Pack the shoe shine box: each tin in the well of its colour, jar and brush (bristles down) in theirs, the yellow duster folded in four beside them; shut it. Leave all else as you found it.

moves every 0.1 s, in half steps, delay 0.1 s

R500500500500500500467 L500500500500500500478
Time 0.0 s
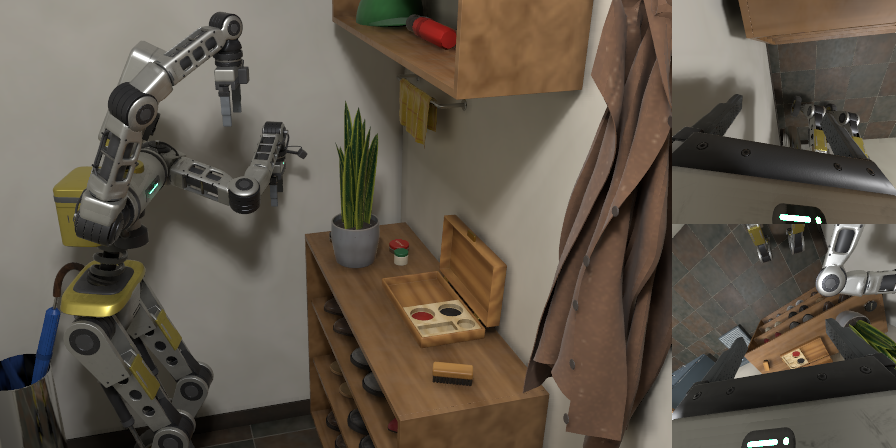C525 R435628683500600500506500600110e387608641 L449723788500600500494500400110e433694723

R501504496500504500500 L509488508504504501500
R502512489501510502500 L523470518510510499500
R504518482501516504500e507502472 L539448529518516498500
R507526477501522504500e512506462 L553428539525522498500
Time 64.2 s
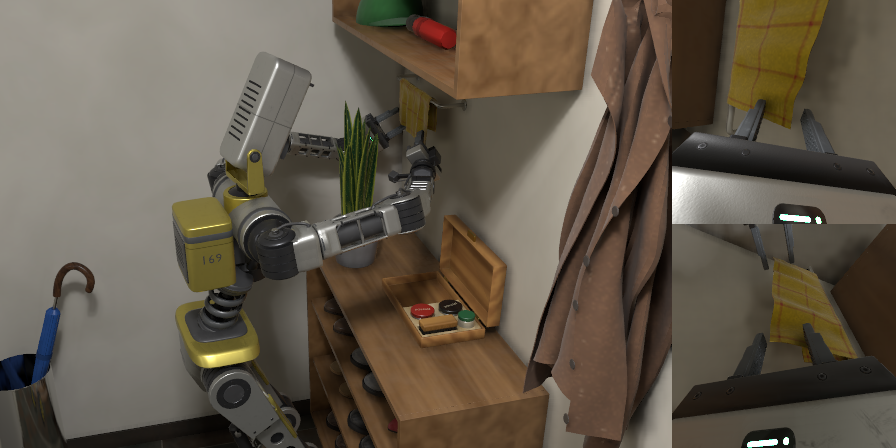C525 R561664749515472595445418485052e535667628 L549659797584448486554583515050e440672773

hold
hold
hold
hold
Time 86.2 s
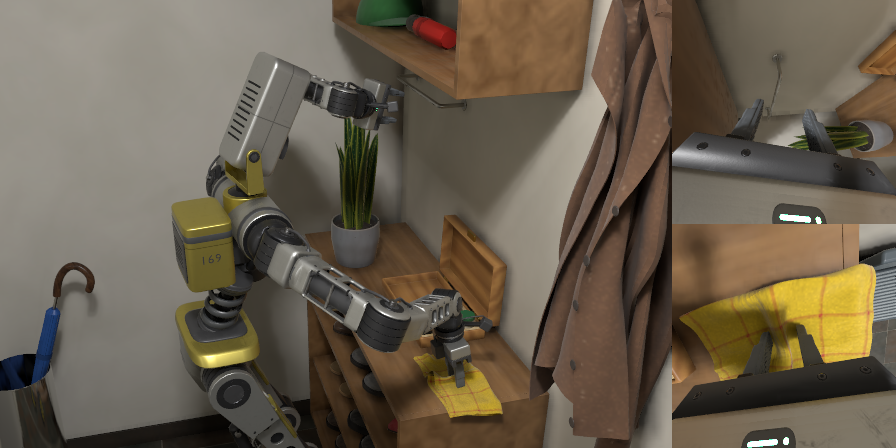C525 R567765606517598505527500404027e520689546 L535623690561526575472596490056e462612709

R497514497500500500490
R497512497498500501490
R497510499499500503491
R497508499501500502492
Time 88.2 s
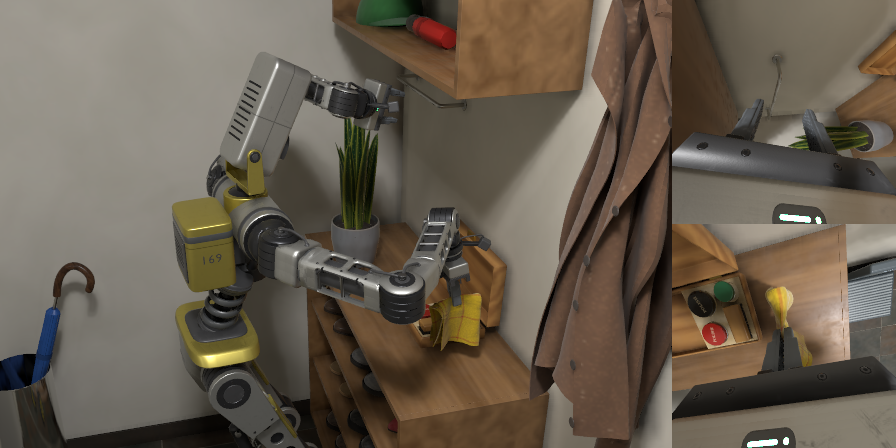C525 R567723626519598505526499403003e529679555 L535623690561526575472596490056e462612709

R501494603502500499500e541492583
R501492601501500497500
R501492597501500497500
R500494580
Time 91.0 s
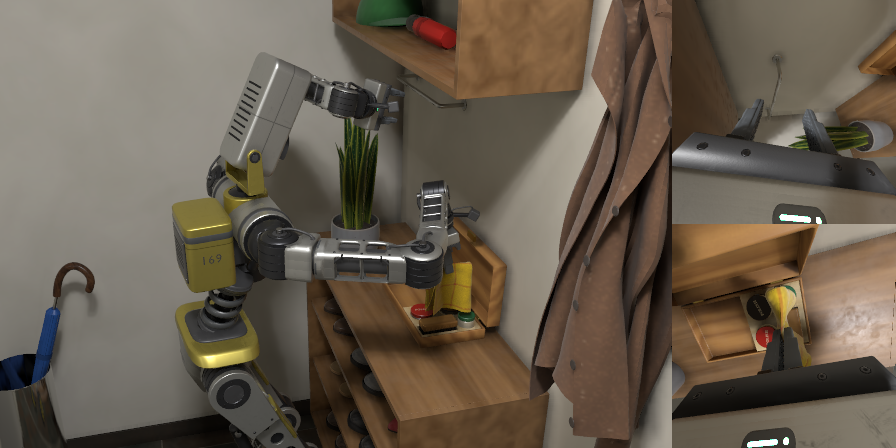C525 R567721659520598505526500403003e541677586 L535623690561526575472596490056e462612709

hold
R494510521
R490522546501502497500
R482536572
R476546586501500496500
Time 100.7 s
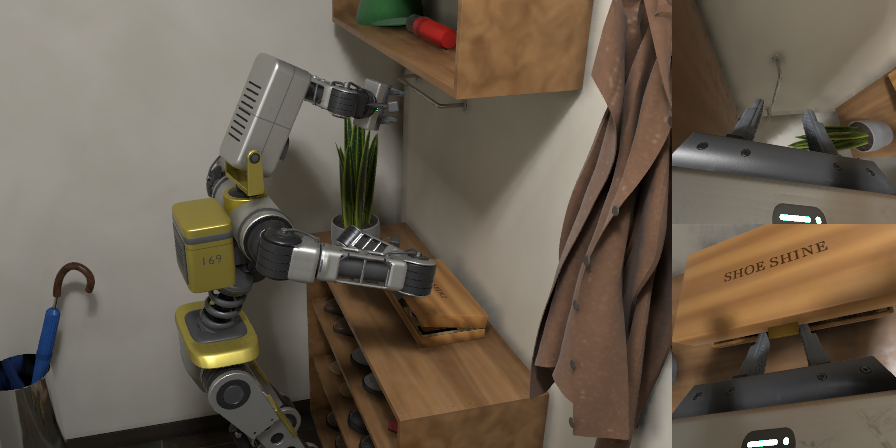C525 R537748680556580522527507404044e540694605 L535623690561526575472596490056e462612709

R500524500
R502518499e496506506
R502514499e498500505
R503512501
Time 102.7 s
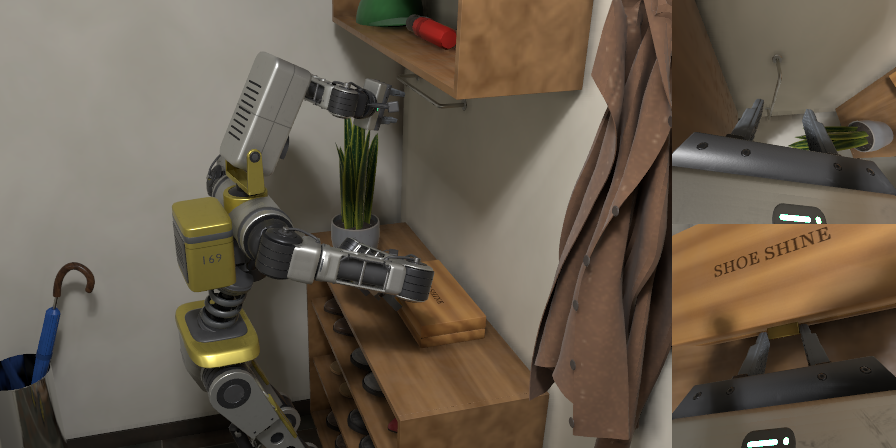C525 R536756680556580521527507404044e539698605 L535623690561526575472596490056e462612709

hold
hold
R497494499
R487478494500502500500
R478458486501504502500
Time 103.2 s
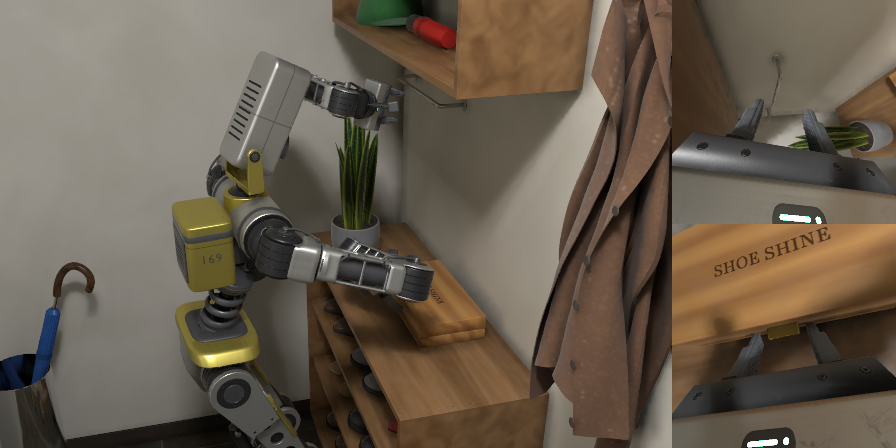C525 R536755679556580521527507404062e539698605 L535623690561526575472596490056e462612709

R475440475499502504500
R476428462498500505500
R483422451498498507500
R491424444496498508500e510454450
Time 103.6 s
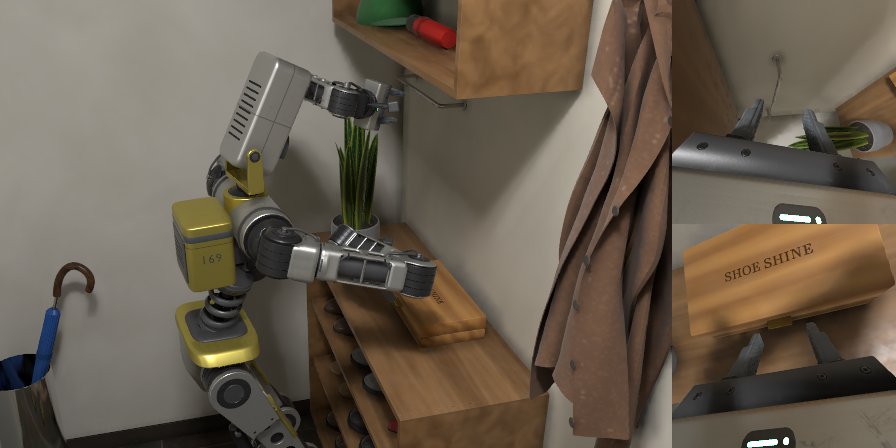C525 R531743674554582520525507404062e540693603 L535623690561526575472596490056e462612709

R495432447496500508500e507454453
R494444458498500507500
R496460470498500507500
R499474479
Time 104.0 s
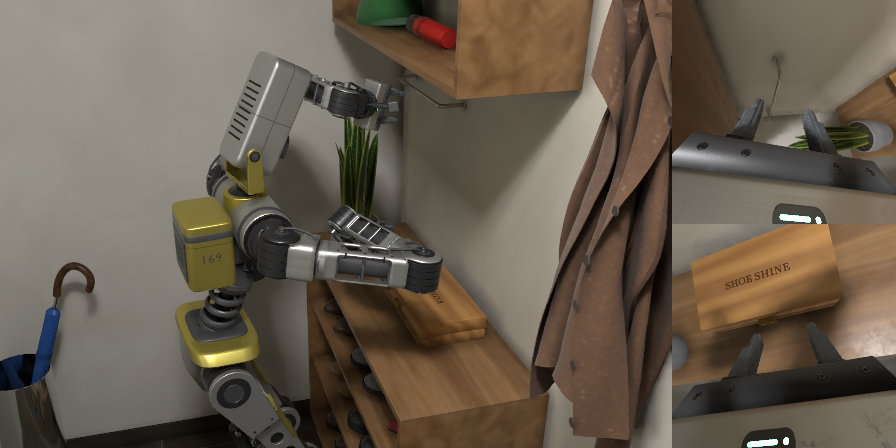C525 R529728663549585520526507404062e542684592 L535623690561526575472596490056e462612709

R500484487
R499490492
R498492494499500503500
R499494496
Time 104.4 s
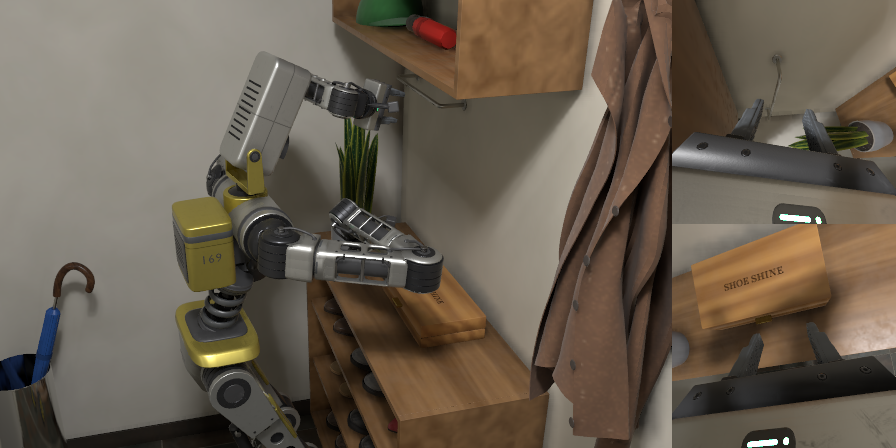C525 R529724660548586519525507404062e542682589 L535623690561526575472596490056e462612709

R500498500500500500500
hold
hold
hold
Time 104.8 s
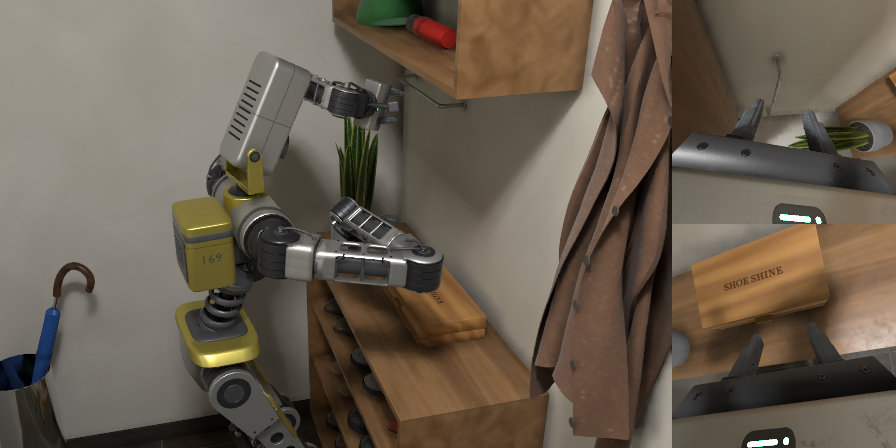C525 R528723660547586519525507404062e542682589 L535623690561526575472596490056e462612709

hold
hold
hold
hold
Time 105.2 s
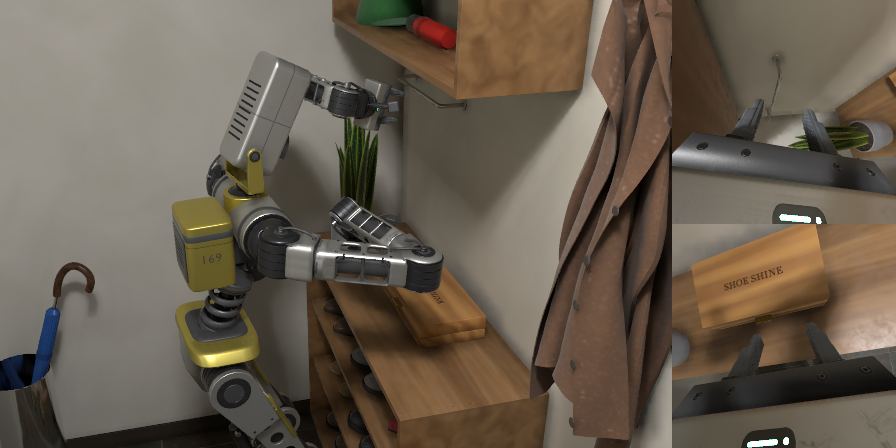C525 R528723660547586519525507404062e542682589 L535623690561526575472596490056e462612709

hold
hold
hold
hold
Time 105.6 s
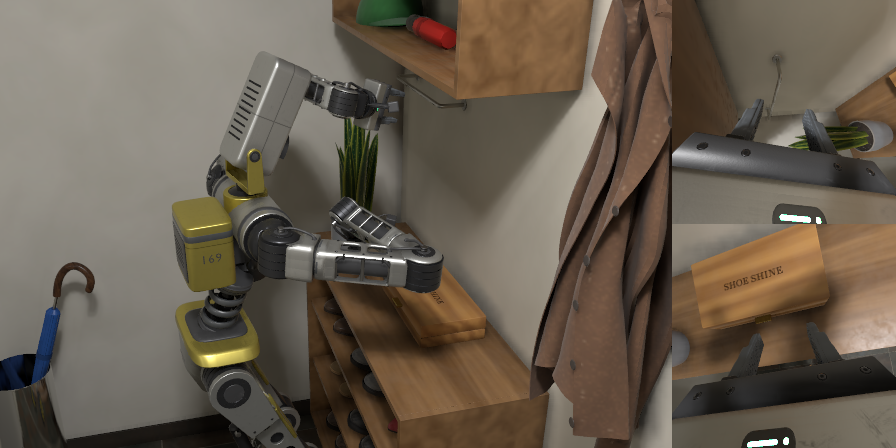C525 R528723660547586519525507404062e542682589 L535623690561526575472596490056e462612709

done
